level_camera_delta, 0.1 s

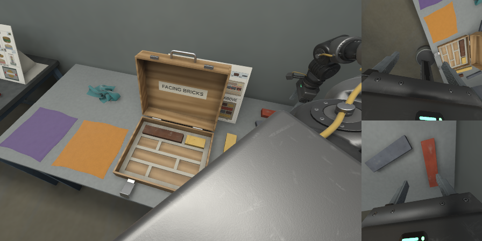R 540 615 539, -1 100 0, 27 0 96, 71. L -507 200 189, 0 100 0, 80 0 61, 110. Base. Head -37 54. Camera 777, 0 81 58, 100 0 0

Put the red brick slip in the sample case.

R515500524500500499500 L500500500 E501500
